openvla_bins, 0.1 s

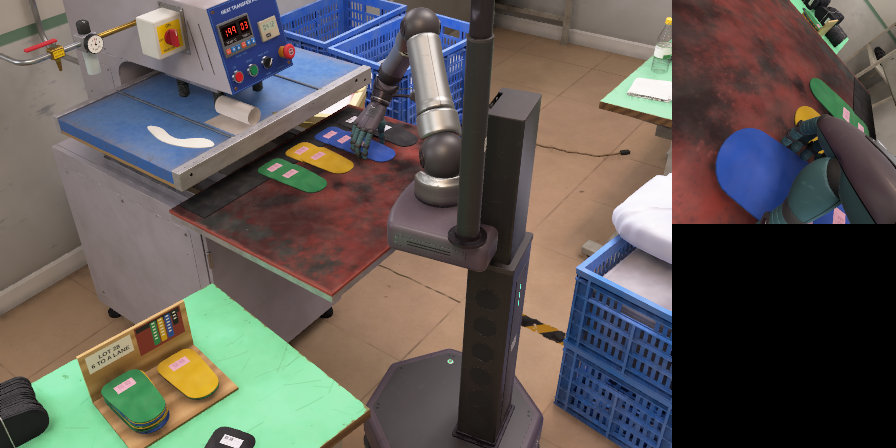R 109 -230 2282, -1 80 60, -58 48 -65, 89, tips 15 -11 123, 21 93 126, 4 94 125, -13 89 122, -27 89 109. Base. Camera 1296, -5 -81 -58

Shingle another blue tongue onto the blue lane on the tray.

128 128 128 128 128 128 237 128 126 128 128 130 128 128 130 128 128 129 128 128 128 128 128 128 128
